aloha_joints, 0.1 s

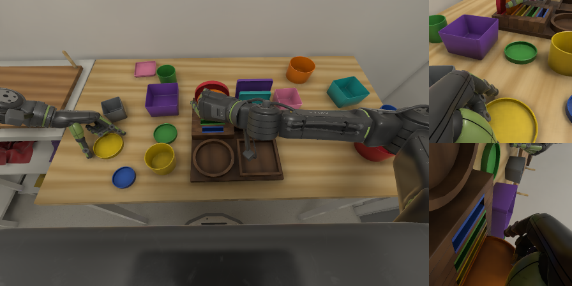R joints 64 38 -89 124 8 -47 -3, 472 3 73, 86 3 -52, -3 100 0, 72, tips 15 -12 123, 15 106 124, 6 44 74, -10 41 66, -22 39 59. L joints 81 79 -106 93 142 -57 -49, 367 324 18, -39 -38 -84, -69 73 -1, 67, tips 15 9 124, 16 -102 125, 6 -44 75, -10 -40 66, -22 -39 60. Torso joints 408. Base. Head -1 61. Camera 88 1 509, 49 -1 -87, -1 -100 0
[1.414, 1.383, -1.854, 1.618, 2.475, -1.002, -0.857, 0.70, 0.015, 0.009, 0.124, 0.016, -0.102, 0.125, 0.006, -0.044, 0.075, -0.010, -0.040, 0.066, -0.022, -0.039, 0.060, 1.112, 0.662, -1.547, 2.160, 0.134, -0.826, -0.060, 0.75, 0.015, -0.012, 0.123, 0.015, 0.106, 0.124, 0.006, 0.044, 0.074, -0.010, 0.041, 0.066, -0.022, 0.039, 0.059, 0.408, 0.000, 0.000, 0.000, -0.013, 1.061]

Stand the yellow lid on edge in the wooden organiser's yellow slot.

[1.405, 1.380, -1.855, 1.610, 2.482, -1.001, -0.867, 0.52, 0.015, -0.004, 0.124, 0.015, -0.090, 0.125, 0.006, -0.044, 0.075, -0.011, -0.040, 0.066, -0.021, -0.039, 0.060, 1.112, 0.662, -1.547, 2.161, 0.134, -0.826, -0.060, 0.76, 0.015, -0.012, 0.123, 0.015, 0.107, 0.124, 0.006, 0.044, 0.074, -0.010, 0.041, 0.066, -0.022, 0.039, 0.059, 0.408, 0.000, 0.000, 0.000, -0.011, 1.060]
